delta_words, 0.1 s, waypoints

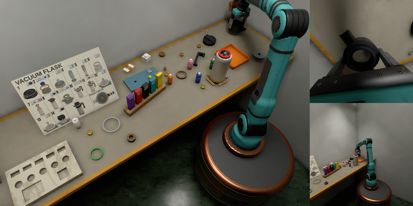R 573 951 1386, 0 100 0, -94 0 -33, 95. Camera 1017, 0 80 60, 100 -1 0

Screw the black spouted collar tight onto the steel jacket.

R left 20 up 60 near 50 ccw 21 close 10
